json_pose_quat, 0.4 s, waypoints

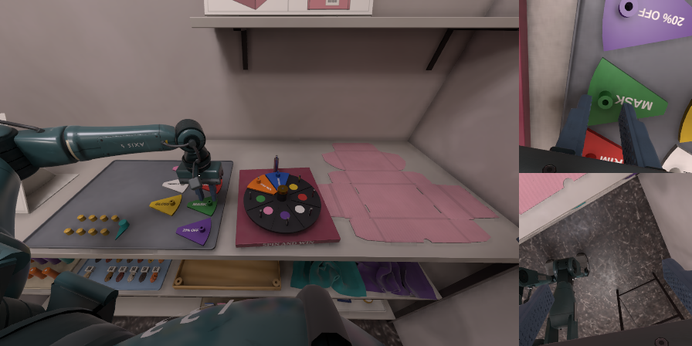R 352 -398 1052, 0 0 -100, 0 -100 0, 110. L 418 276 900, 0 0 -100, -25 97 0, 29. Base. Head 16 40. Camera 111 23 1300, 74 21 -64, 27 -96 0
{"right": {"position": [0.352, -0.398, 1.052], "rotation": [0.000, 1.000, 0.000, 0.000], "gripper": 0.110}, "left": {"position": [0.418, 0.276, 0.900], "rotation": [0.001, -0.125, 0.992, -0.001], "gripper": 0.029}, "base": [0.000, 0.000, 0.000], "head": [0.275, 0.698]}

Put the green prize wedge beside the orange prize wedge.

{"right": {"position": [0.353, -0.398, 1.052]}, "left": {"position": [0.419, 0.277, 0.875]}}
